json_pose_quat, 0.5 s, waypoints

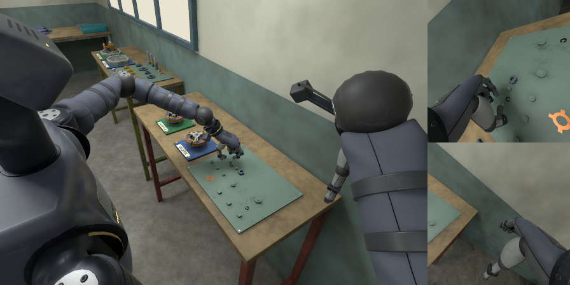R 506 -276 356, 0 0 -100, 100 0 0, 96, tips 15 -12 123, 21 106 124, 4 106 125, -13 107 122, -28 104 102. L 602 199 30, 0 0 -100, -80 60 0, 12, tips 17 -28 106, 17 -66 108, 7 -44 74, -10 -40 66, -21 -39 59. Base. Camera 131 -389 672, 45 67 -60, 83 -56 0
{"right": {"position": [0.506, -0.276, 0.356], "rotation": [0.001, -0.706, -0.708, 0.002], "gripper": 0.096, "thumb": [0.015, -0.012, 0.123], "index": [0.021, 0.106, 0.124], "middle": [0.004, 0.106, 0.125], "ring": [-0.013, 0.107, 0.122], "little": [-0.028, 0.104, 0.102]}, "left": {"position": [0.602, 0.199, 0.030], "rotation": [0.001, -0.448, 0.894, 0.001], "gripper": 0.012, "thumb": [0.017, -0.028, 0.106], "index": [0.017, -0.066, 0.108], "middle": [0.007, -0.044, 0.074], "ring": [-0.010, -0.040, 0.066], "little": [-0.021, -0.039, 0.059]}, "base": [0.000, 0.000, 0.000]}

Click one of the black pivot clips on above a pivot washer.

{"right": {"position": [0.506, -0.275, 0.356]}, "left": {"position": [0.602, 0.195, 0.024], "rotation": [0.001, -0.448, 0.894, -0.001], "gripper": 0.013, "index": [0.017, -0.065, 0.108], "middle": [0.007, -0.044, 0.073], "ring": [-0.010, -0.041, 0.065]}, "base": [0.000, 0.000, 0.001]}
